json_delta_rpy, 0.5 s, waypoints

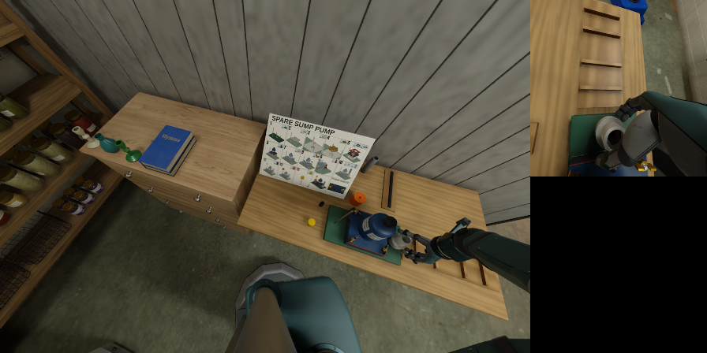R 480 269 932, -22 56 -80, 29 -75 -60, 72, tips 15 3 124, 23 90 125, 6 90 125. Base. Head 83 62. Camera -52 237 1635, 6 47 -88, 99 -12 0

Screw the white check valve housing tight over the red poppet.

{"arm": {"position": {"x": 5.0, "y": 4.7, "z": 0.2}, "rotation": {"roll": 0.1, "pitch": 0.1, "yaw": 55.4}, "thumb": {"thumb_x": 0.2, "thumb_y": -0.2, "thumb_z": 0.0}, "middle": {"middle_x": 0.1, "middle_y": -0.2, "middle_z": 0.0}}}
